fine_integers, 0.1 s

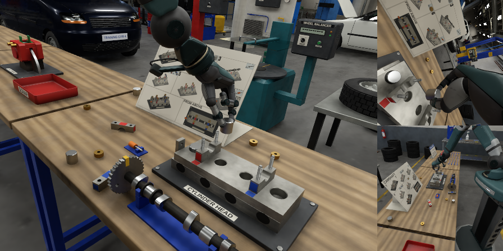R 358 -483 1023, -21 -39 -90, 90 -44 -1, 12, tips 15 27 124, 15 63 125, 7 44 63. Base. Camera -202 -536 1279, 87 22 -45, 28 -96 7
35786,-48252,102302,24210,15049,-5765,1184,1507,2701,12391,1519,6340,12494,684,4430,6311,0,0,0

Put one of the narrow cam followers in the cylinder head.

33178,-52375,99755,24778,14229,-6016,0,1718,4628,11742,1841,4451,11788,683,4438,6312,9,0,2
